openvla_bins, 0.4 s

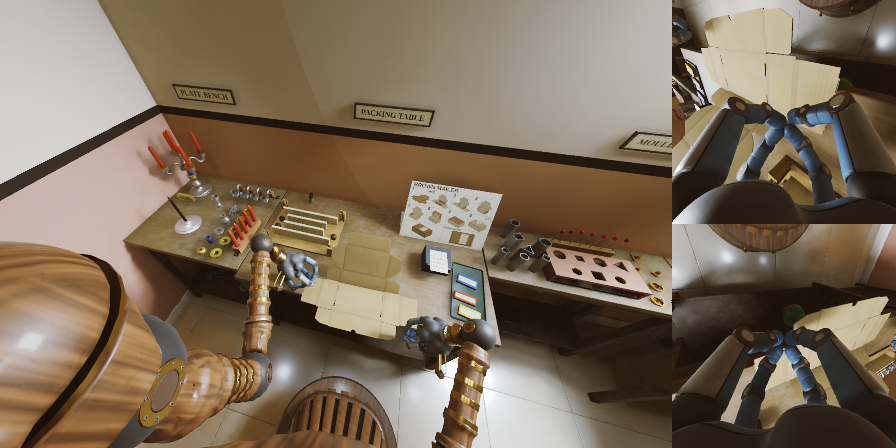R 281 431 855, -43 43 79, -43 -87 24, 10, tips 0 -15 179, 15 0 179, 0 15 179, -15 1 179. L -103 249 984, 63 60 49, -67 74 -4, 11, tips 0 20 167, 11 1 163, 0 -11 163, -13 1 163. Base. Camera 1754, 0 -66 -75

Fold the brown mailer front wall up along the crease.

115 130 114 148 110 148 13 128 128 128 128 128 128 128 128 128 128 128 128 140 136 125 139 94 164 36 128 124 133 128 128 135 128 128 135 129 128 135 128 128 128
